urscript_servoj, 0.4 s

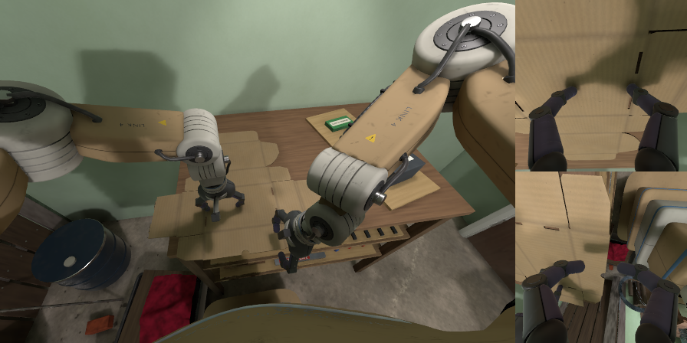R joints 103 8 -122 137 -53 -30 28, 259 -88 44, 20 26 -95, -98 0 -21, 44, tips 0 -31 130, 0 30 130. L joints 93 -4 -112 81 -68 -3 86, 400 48 18, 14 0 -99, 1 100 0, 76, tips 0 48 146, 0 -45 145. Torso joints 526. Base. Head -9 50. Camera 93 -12 541, 63 -9 -77, -15 -99 0
servoj([1.8047, 0.1369, -2.1209, 2.3871, -0.9235, -0.5208, 0.4909]) # right
rq_move(166) # right
set_thumb([0.000, -0.031, 0.130]) # right
set_index([0.000, 0.030, 0.130]) # right
servoj([1.6264, -0.0752, -1.9487, 1.4223, -1.1851, -0.0484, 1.5017]) # left
rq_move(101) # left
set_thumb([0.000, 0.048, 0.146]) # left
set_index([0.000, -0.045, 0.145]) # left
set_torso([0.526])
set_base([0.000, 0.000, 0.0000])
set_head([-0.1489, 0.8806])

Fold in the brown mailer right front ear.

servoj([1.7002, -0.1117, -2.2428, 2.3198, -1.0720, -0.7615, 0.7447]) # right
rq_move(165) # right
servoj([1.6046, -0.0786, -1.9656, 1.4058, -1.1695, -0.0591, 1.4913]) # left
rq_move(102) # left
set_thumb([0.000, 0.045, 0.147]) # left
set_index([0.000, -0.048, 0.148]) # left
set_base([0.000, 0.000, -0.0002])
set_head([-0.1464, 0.8803])
